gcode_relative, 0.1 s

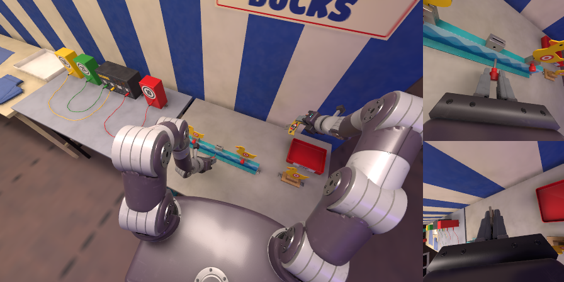R 611 -249 323, 66 34 -67, -13 -82 -55, 7. L 422 120 100, 64 -38 -66, -18 -92 35, 19. Base. Camera 11 17 935, 53 14 -84, 25 -97 0

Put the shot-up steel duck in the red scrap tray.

T1 G91 G1 X3.6 Y-16.4 Z-12.2 A1.6 B0.3 C-3.5 S0.0
T2 G91 G1 X0.0 Y0.0 Z0.0 A0.0 B0.0 C0.0 S0.0
